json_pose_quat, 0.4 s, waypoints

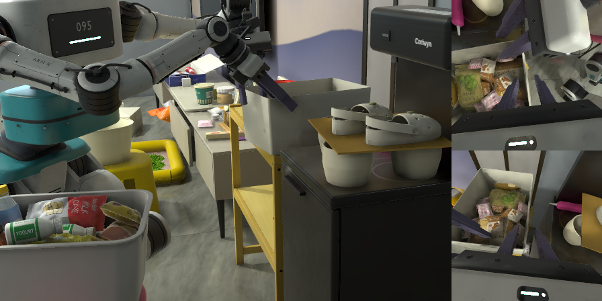R 546 255 744, 43 55 -72, 78 -63 -1, 44. L 437 283 739, 25 -17 -95, -63 -78 -3, 44. Camera 1190 -1007 1071, -52 80 -30, 84 54 -5
{"right": {"position": [0.546, 0.255, 0.744], "rotation": [0.166, -0.838, -0.396, -0.338], "gripper": 0.044}, "left": {"position": [0.437, 0.283, 0.739], "rotation": [0.037, 0.932, -0.330, 0.147], "gripper": 0.044}}

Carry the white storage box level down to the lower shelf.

{"right": {"position": [0.546, 0.255, 0.743], "rotation": [0.166, -0.837, -0.397, -0.337], "gripper": 0.000}, "left": {"gripper": 0.000}}
